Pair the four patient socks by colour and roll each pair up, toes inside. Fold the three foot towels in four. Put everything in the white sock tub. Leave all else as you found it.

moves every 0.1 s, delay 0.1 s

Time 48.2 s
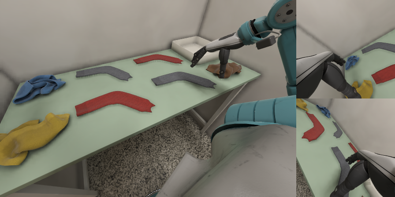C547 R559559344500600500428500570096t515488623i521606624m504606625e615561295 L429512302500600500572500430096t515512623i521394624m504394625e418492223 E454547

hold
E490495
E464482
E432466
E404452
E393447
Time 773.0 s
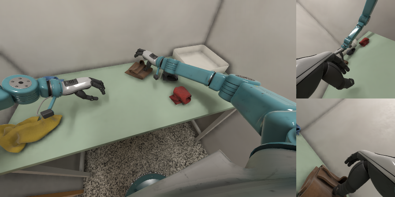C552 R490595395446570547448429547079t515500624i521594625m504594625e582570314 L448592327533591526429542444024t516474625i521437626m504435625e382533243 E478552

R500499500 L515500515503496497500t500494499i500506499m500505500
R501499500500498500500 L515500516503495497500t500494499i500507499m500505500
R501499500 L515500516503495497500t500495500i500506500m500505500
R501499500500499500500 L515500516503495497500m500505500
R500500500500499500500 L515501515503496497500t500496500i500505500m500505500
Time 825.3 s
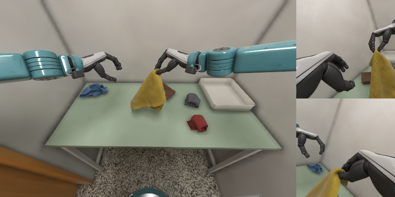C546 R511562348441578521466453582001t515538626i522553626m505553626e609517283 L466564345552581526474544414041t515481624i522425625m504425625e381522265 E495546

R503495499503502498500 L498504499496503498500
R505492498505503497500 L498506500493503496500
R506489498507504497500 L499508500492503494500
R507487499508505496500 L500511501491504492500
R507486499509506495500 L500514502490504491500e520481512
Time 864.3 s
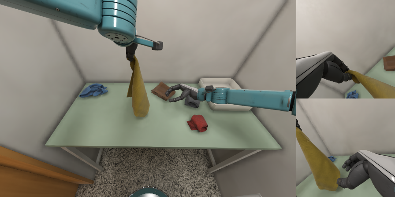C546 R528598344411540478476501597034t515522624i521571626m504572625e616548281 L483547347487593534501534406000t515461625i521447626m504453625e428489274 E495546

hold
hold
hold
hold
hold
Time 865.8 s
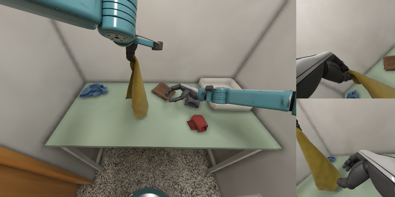C546 R528598344411540478476501597034t515522624i521571626m504572625e616548281 L483547347487593534501534406000t515461625i521447626m504453625e428489274 E495546

hold
hold
hold
hold
hold
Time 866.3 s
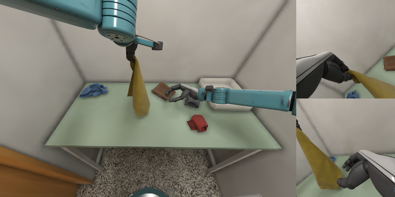C546 R528598344411540478476501597034t515522624i521571626m504572625e616548281 L483547347487593534501534406000t515461625i521447626m504453625e428489274 E495546

hold
hold
hold
hold
hold
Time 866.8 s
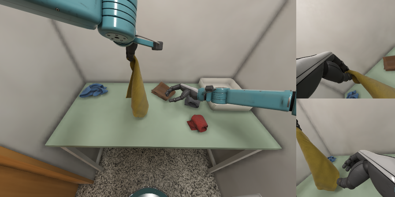C546 R528598344411540478476501597034t515522624i521571626m504572625e616548281 L483547347487593534501534406000t515461625i521447626m504453625e428489274 E495546

hold
hold
hold
hold
hold
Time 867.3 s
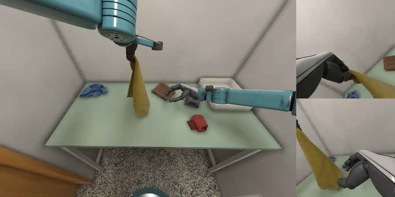C546 R528598344411540478476501597034t515522624i521571626m504572625e616548281 L483547347487593534501534406000t515461625i521447626m504453625e428489274 E495546

hold
hold
hold
hold
hold
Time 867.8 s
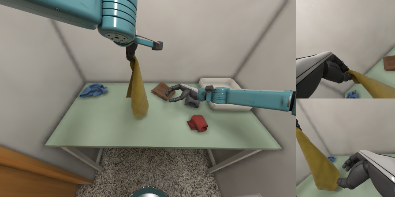C546 R528598344411540478476501597034t515522624i521571626m504572625e616548281 L483547347487593534501534406000t515461625i521447626m504453625e428489274 E495546

hold
hold
hold
hold
hold
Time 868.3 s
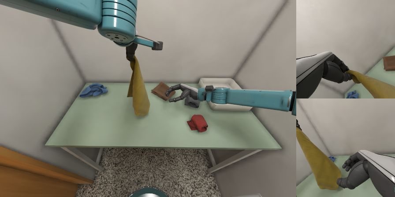C546 R528598344411540478476501597034t515522624i521571626m504572625e616548281 L483547347487593534501534406000t515461625i521447626m504453625e428489274 E495546

hold
hold
hold
hold
hold
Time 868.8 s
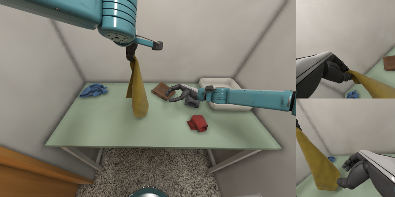C546 R528598344411540478476501597034t515522624i521571626m504572625e616548281 L483547347487593534501534406000t515461625i521447626m504453625e428489274 E495546

hold
hold
hold
hold
hold
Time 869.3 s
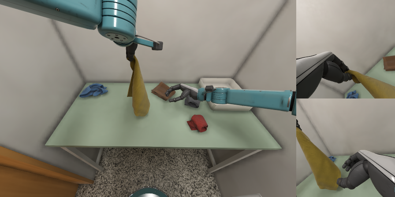C546 R528598344411540478476501597034t515522624i521571626m504572625e616548281 L483547347487593534501534406000t515461625i521447626m504453625e428489274 E495546

hold
hold
hold
hold
hold
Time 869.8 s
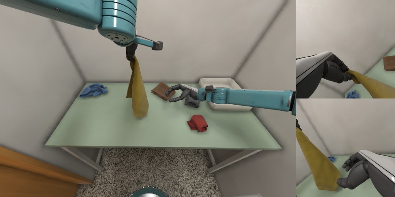C546 R528598344411540478476501597034t515522624i521571626m504572625e616548281 L483547347487593534501534406000t515461625i521447626m504453625e428489274 E495546

hold
hold
hold
hold
hold
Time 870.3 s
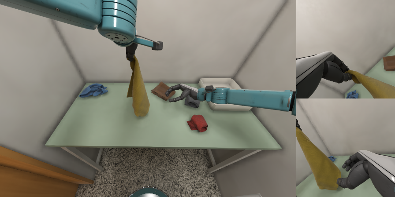C546 R528598344411540478476501597034t515522624i521571626m504572625e616548281 L483547347487593534501534406000t515461625i521447626m504453625e428489274 E495546

hold
hold
hold
hold
hold
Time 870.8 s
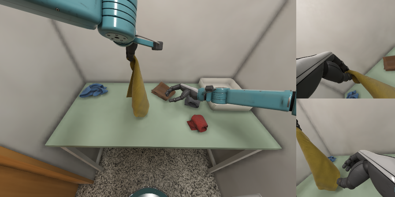C546 R528598344411540478476501597034t515522624i521571626m504572625e616548281 L483547347487593534501534406000t515461625i521447626m504453625e428489274 E495546

hold
L500500499500502500500e496503502
L500500499500504500500e491506503
L500500498500506500500e486509504
L500499497500509500500
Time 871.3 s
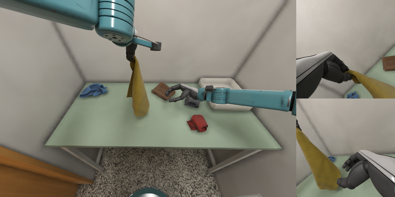C546 R526597347411540478476501597034t515522624i521571626m504572625e614547285 L482545350488593534497534406000t516461625i521447626m504453625e424488278 E495546

L500499496500511500500
L501499496500512500500
L501500497500512500500
L501500497500512500500
L501499497500513500500
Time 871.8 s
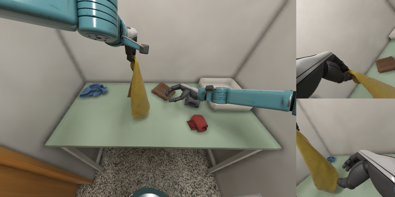C547 R526597347411540478476501597034t515522624i521571626m504572625e614547284 L482545348495593536478534409000t516461625i521447626m504453625e416491277 E495546

L500499496500513500500
L500499496500512500500
L501499497500512500500
L501500497500512500500
L500500497500512500500e489503496
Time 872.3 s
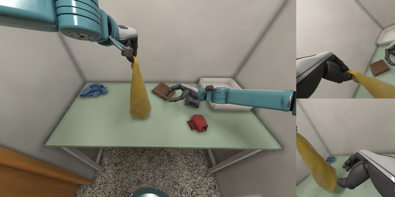C547 R526597347411540478476501597034t515522624i521571626m504572625e614547284 L483545347503593537458534416000t516461625i521447626m504453626e408494276 E495546

L500499497500512500500
L501499497500513500500
L501500497499513500500
L500499498499512500500
L500499498500512500500
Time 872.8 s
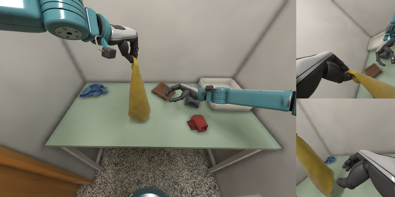C546 R528598344411540478476501597034t515522624i521571626m504572625e616548281 L485546342511593535440534427000t516461625i521447626m504453626e404498272 E495546

L501500497500512500500
L501500497500512500500
L501499498500513499500
L501499497500513500500
L500500497500512500500
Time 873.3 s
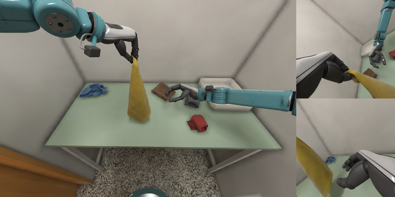C546 R528598344411540478476501597034t515522624i521571626m504572625e616548281 L486546341519593531426534443000t516461625i521447626m504453626e399502272 E495546

L500500497500512500500
L501500498500513500500
L501500498500513500500
L501500498500513500500
L501499497500512500500e499514506
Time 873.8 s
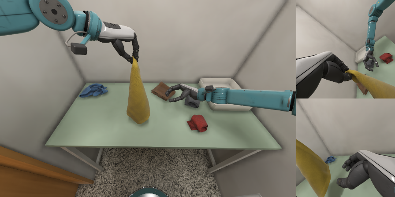C547 R526597347411540478476501597034t515522624i521571626m504572625e614547284 L485544342525593527415534460000t516461625i521447626m504453626e394511278 E495546

L501499498500512500500
L501500498500513500500
L501501498500513500500
L501500498500512500500
L501499498500512500500
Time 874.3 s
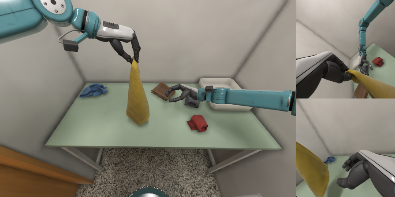C546 R528599344411540478476501597034t515522624i521571626m504572625e616548281 L487546338531593520408534481000t516461625i521447626m504453626e397521279 E495546

L501499498500512500500
L501500498500512500500
L501500498500512500500
L501500498500512501500
L502499498500513501500
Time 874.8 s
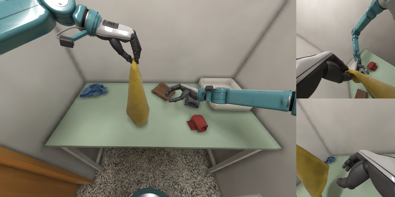C546 R528599344411540478476501597034t515522624i521571626m504572625e616548281 L488545336534593513406534501000t516461625i521447626m504453626e401526283 E495546

L502499498500513500500e512500506
L501499498500512500500
L501500498500512500500m501512493
L502501498500512500500
L502500499500512500500
